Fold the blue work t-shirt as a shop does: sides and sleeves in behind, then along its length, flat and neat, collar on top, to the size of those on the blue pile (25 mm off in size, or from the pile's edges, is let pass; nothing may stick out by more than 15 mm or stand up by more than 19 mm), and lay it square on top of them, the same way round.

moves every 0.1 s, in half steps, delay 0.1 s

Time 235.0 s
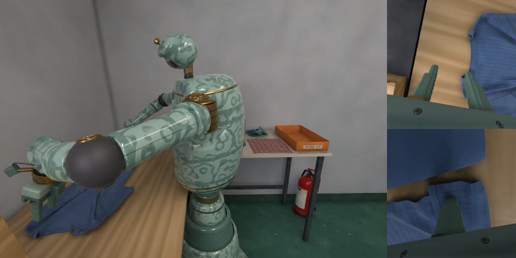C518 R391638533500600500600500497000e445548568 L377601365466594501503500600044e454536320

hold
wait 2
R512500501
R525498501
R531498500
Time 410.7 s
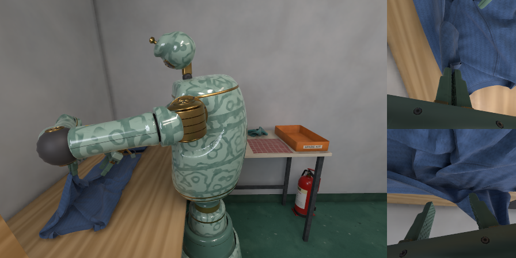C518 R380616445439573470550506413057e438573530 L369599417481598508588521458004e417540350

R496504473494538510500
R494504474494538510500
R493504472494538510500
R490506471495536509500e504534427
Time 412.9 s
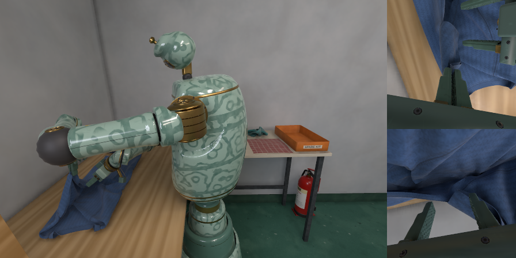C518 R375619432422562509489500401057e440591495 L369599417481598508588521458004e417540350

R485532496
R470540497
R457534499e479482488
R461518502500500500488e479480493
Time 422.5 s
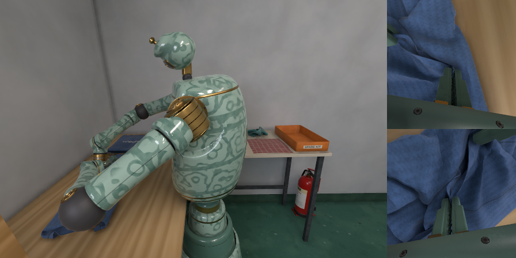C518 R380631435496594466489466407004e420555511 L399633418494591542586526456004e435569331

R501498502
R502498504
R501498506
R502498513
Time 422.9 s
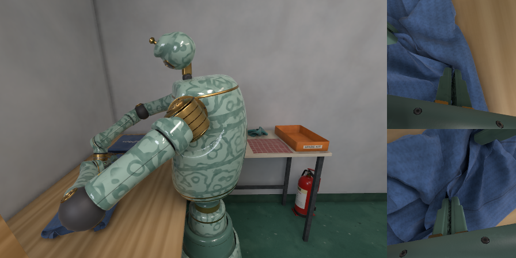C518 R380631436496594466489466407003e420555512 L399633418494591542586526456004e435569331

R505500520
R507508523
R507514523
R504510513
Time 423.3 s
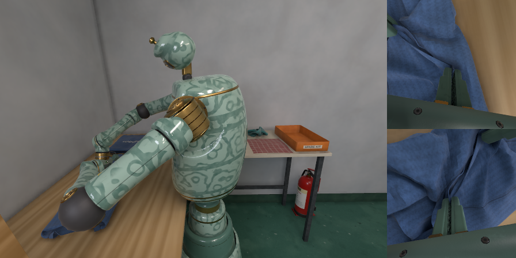C518 R381632439496594466489466407003e421555515 L399633418494591542586526456004e435569331

hold
hold
R500500504500500500510 L504500500495500498508
R502498508500500500513 L508502498487500497516
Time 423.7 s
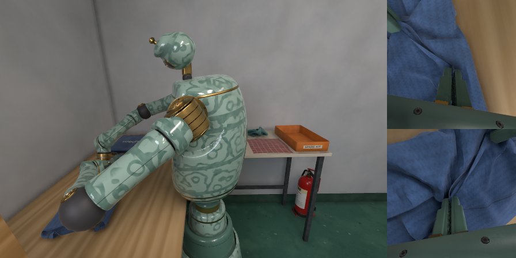C518 R381633441496594466489465407003e422555516 L399633419494591542586526456004e435570331

R504498512 L510504497480500496500
R505496515 L513504496476500496500
R508496521 L520504490474498497500
R510496529 L525502488474500497500
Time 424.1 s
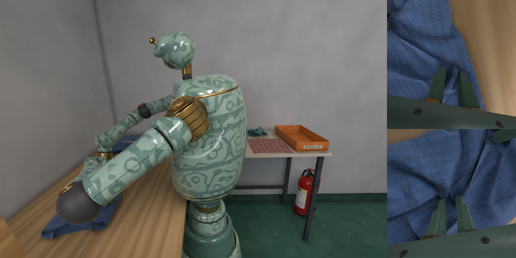C518 R382633443496594466489466407016e422555518 L401634418496595530586518453020e431567334

R511492532 L527498487479500497500
R511484532500500500506e510482529 L526490489483500497506
R510464529 L524470490487496495500
R509450527 L520454490487492497500
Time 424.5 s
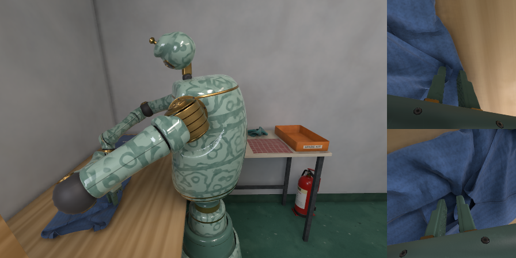C518 R384631449496594466489465407022e425553524 L406634415497599515587510451025e428564338

R507460523503496501500 L512462492490492498500
R503478521504492503503 L505480491495492498500
R503486525504484504500 L504492485499490498500
R503482537505478506500 L505490479499488498504
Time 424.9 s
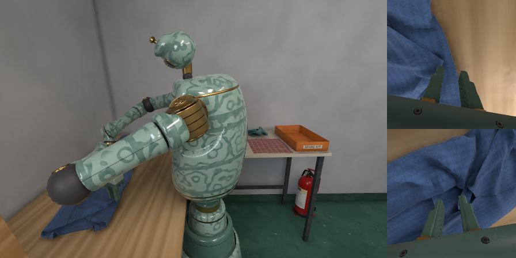C518 R385624454496594467492466406025e426548529 L409627413498600508589505455026e426559338

R503474547506472508500 L506486472497484499500
R503472556509468509505 L506482471496480500504
R504470558510466511500 L506482466495478498500
R503470556510466511500 L507482465496480497500
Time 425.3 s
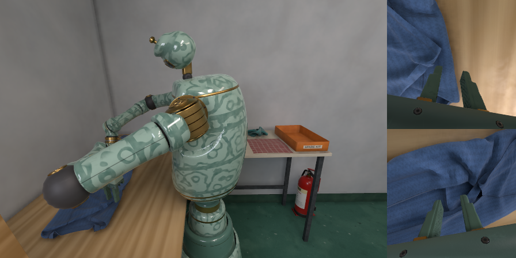C518 R385619464496595470512471405030e429545535 L410625408498600506594504466031e427557333

R504470558510466511500 L507484465496480497500
R504470558510466511504 L508484467497480499503
R504472558510464511500 L508482467496478500500
R504472558510466511500 L506482466495478498500
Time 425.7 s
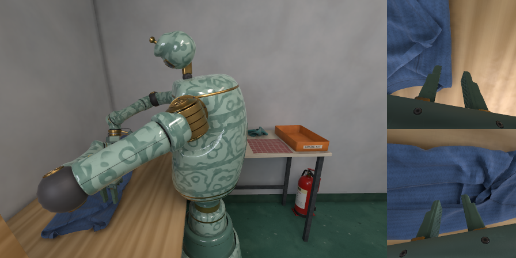C518 R386613476495597476537479410034e435541543 L411621401499600503598502480034e430555328

R503474552507470510500 L506484471496482497500
R503478543506476508500 L505488475497486499500
R502484530504482504500 L505492482497490499500
R501490520504488503503 L503494487497492499500
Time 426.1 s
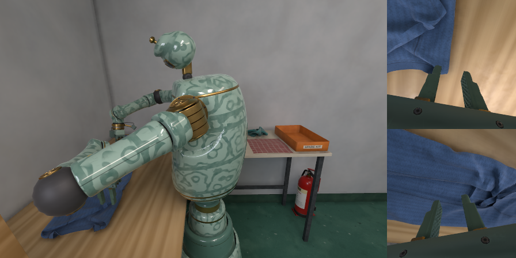C518 R386608487493598479558487419034e440539549 L412618394500600501600501493034e432553324

R501494511
hold
R500498500500500500500
hold
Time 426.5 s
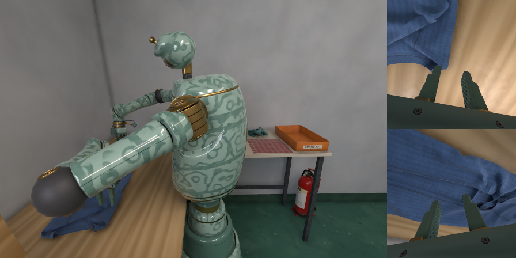C518 R386606490492598481562489422037e442538550 L412617393500600500600500497034e433553323

hold
hold
B500498496
B501494483
B501487465
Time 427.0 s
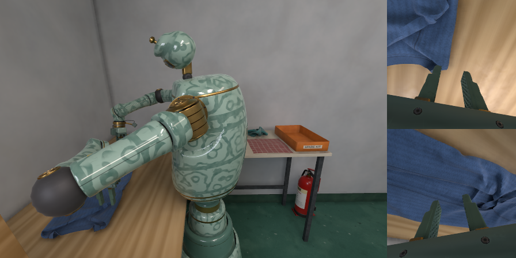C518 R387606491492598481562489422037e442538550 L412618394500600500600500496034e432553323

L500498504500500500500 B501481449
B501477438
B501476433
B501476435
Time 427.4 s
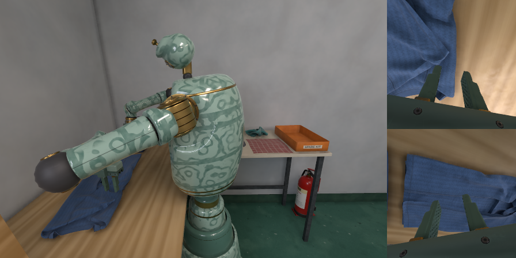C518 R397606517490598482549489413037e458538565 L407617417500600500598500481034e419553341

B501479443
B501483456
B501490473
B501495487
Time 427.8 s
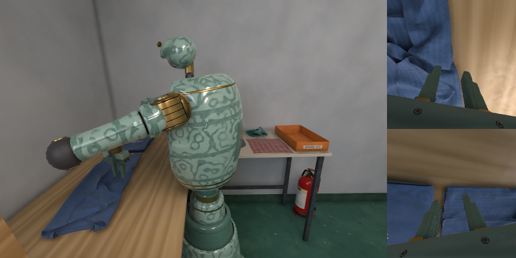C518 R411606541487598483535489407037e481538580 L406617441500600500594500466034e405553366

B502495485
B504490470
B507484452
B509479440
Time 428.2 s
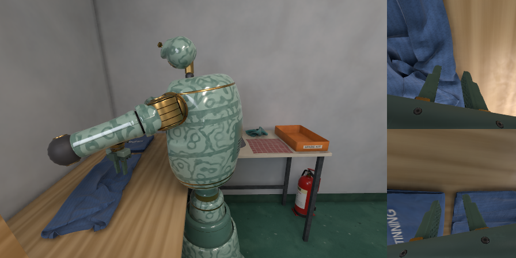C518 R417606549486598485529490405037e489538584 L406617450500600500592500460034e400553375

B509476434
B509477435
B508480443
B506485455
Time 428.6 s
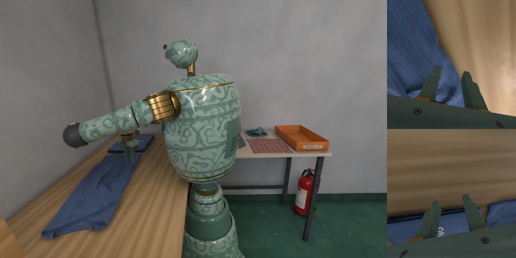C518 R438606576483598487511489401037e514538596 L408617480500600500583500444034e389553406

B504490473
R500498496
hold
hold
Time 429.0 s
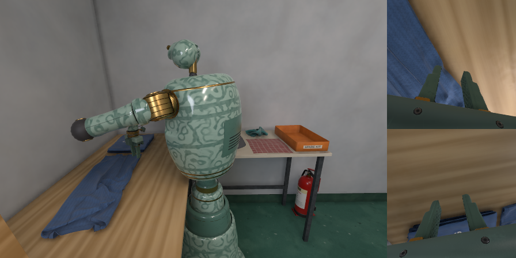C518 R447606584482598488504489401037e527538599 L410617490500600500579500439034e385553422

hold
hold
hold
hold
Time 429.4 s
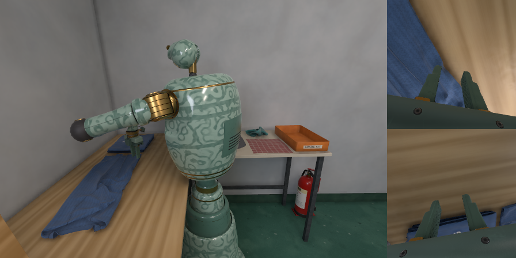C518 R447606584482598489505489401037e527538599 L410617490500600500579500439034e386553421

R497498495 L494498501500496500500
R492500493501500502500 L485496505503490501500
R485500487502502504500 L473494509504484503500
R480500481502502504500 L463494511504476503500
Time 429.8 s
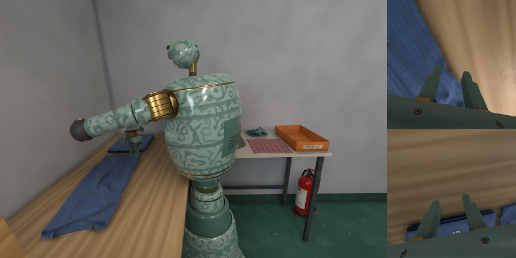C518 R445606583482598489504490401037e526538599 L408617491500600501582501442034e386552421

R475500477503502505500 L453492517506470504500
R472500474503502505500 L447490519507464505500
R470500470504502507500 L446490522507462505500
R468502471504502507500 L446492522507462505500
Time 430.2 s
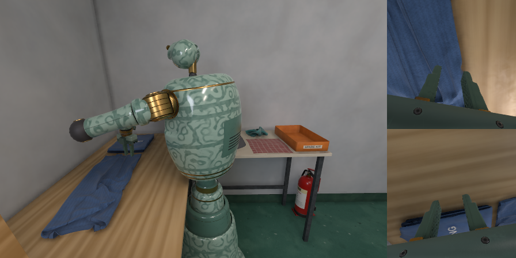C518 R440607578478597491503492400037e522539599 L398615494496600504593505462034e386552420

R468502471504502507500 L446494522507464505500
R468502471503504505500 L449494523507464505500
R469502469503504505500 L452494524507462505500
R468504471504502507500 L453496523507462505500
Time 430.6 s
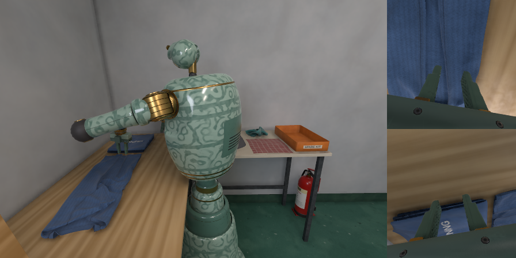C518 R433607572474596494501494400037e516540598 L387614500492599507599509489034e386553422

R468504471504502507500 L455496522507462505500
R468502471504502507500 L458496523507462505500
R467502469504502507500 L458498523507462505500
R468504471504502507500 L461498524507462505500
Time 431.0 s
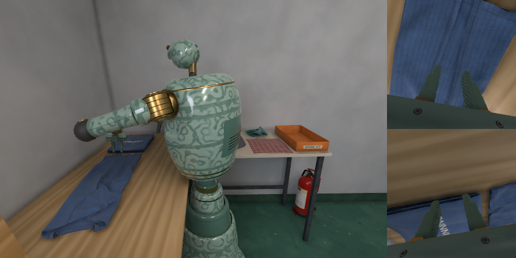C518 R426608566469595497500497400037e509542596 L378614505486599509598512517034e386554426

R470506470504504507500 L463498525507464505500e501500524
R470506470504504507500 L465498524507464505500e501494524
R467504469503502505500 L468498525507464505500e502494526
R468504471503502505500 L469498524508462507500e501490529
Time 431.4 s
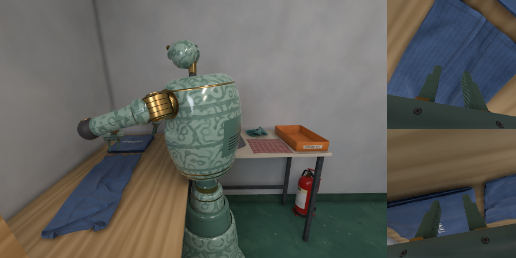C518 R419609559465594500498499400037e503543593 L370614510481598509589513543034e386554431

R468506471503502505500 L472500525510462506500e500490527
R468508471501502506500 L473502527511464508500e502490526
R467510469501500506500 L475504526511464508500e503492530
R469514469501500506500 L477508525511464508500e504490531
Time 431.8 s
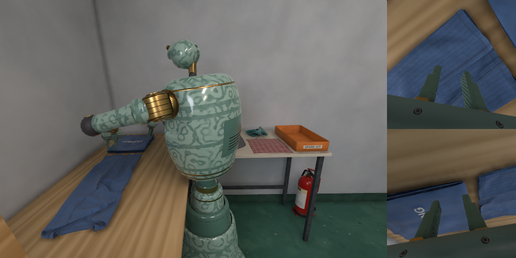C518 R412611553461592501497500400037e496545589 L364614516474596509574514566034e387552437

R467518469501500506500 L478512527511464508500e505490533
R467520469 L478514527511464508500e507496537
R468520471500500504500 L478518527511464508500e511498539
R468522471501500506500 L478518527511464508500e513502540
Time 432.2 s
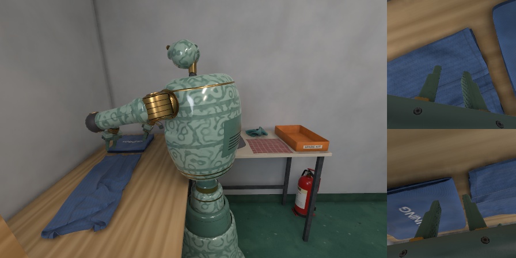C518 R405615547458591502497500400037e489549584 L359617521467594508553511584034e388551444

R469524469501500506500 L480520528511464508500e516502546
R469528469500500504500 L483524529511464508500e519506548
R467528469500500504500 L485524528511464508500e523506551
R468528471501498506500 L486526527510464506500e530512552
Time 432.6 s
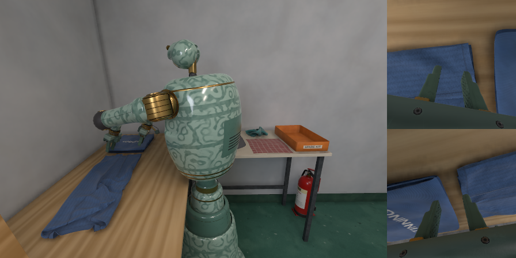C518 R398621541455589502496500400037e483553579 L355622527460591505528507596034e391551454

R473524473501500506500 L490524525510468506500e530514548
R478520478500500504500 L493520521508474507500e528512542
R483516484499500503500 L496514515504482504500e525508532
R488508488 L498508510504488503500e518504522
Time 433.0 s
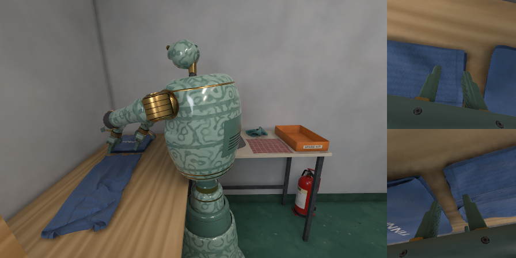C518 R393626535453588502497500400037e478558572 L353627532455589502507501600034e397554464

R495502494501500502500 L500504504e509500509
hold
hold
hold
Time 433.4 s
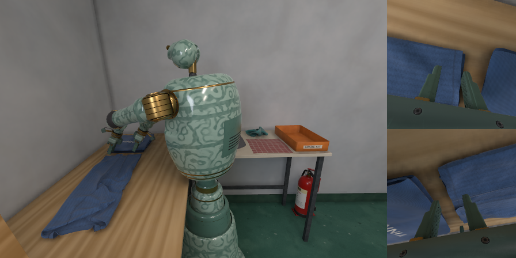C518 R391627534452588502497500400037e477559570 L352628533455589501503500600034e400554467

R492524497 L494520510500500500504
R484548495 L487538520
R487542495 L493534517
hold
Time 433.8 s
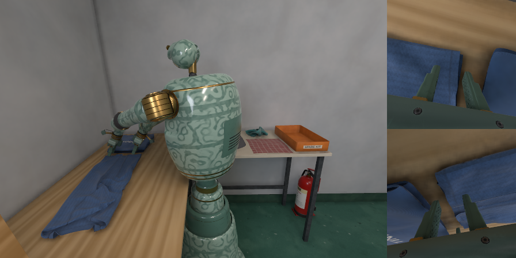C518 R389633534452588502497500400037e476561567 L351633536455589501503500600038e405558473

hold
hold
L500500500
hold
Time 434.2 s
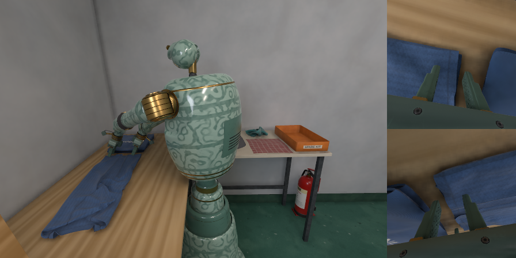C518 R389634534452588502497500400037e476563566 L351633536455589501503500600038e408559475

hold
hold
R500516500 L501514502
R500532500 L501520502
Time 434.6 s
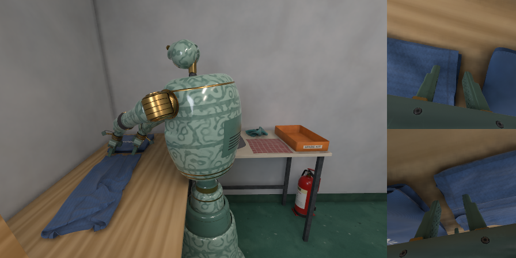C518 R389634534452588502497500400037e476563566 L351634536455589501503500600038e409559476

R502526499 L504514500
R502508499
hold
hold
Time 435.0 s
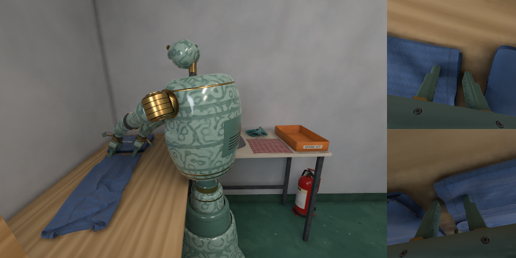C518 R389638534451587502497500400036e476565565 L351636536455589502503500600038e414561480

L500500500
R503508501
R504510503 L502502499
R504510503
hold
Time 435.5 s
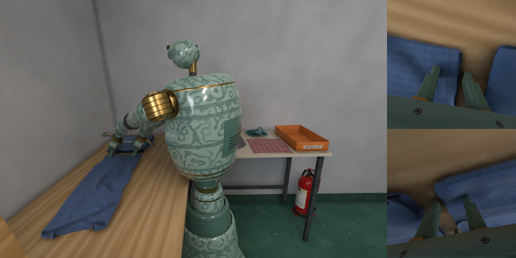C518 R389638534451587501497500400037e476565565 L351637536455589502503500600038e414561480

hold
R504516503
R504520503 L500502500
hold
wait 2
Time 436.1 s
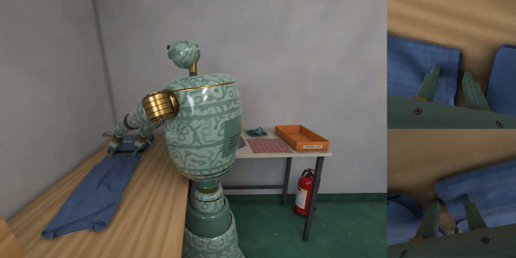C518 R389638534451587501497499400037e476565565 L351637536455589502503500600038e415561480

R504526504504500494500 L499502498
R504530504 L499504498e506502504
Le510502506
hold
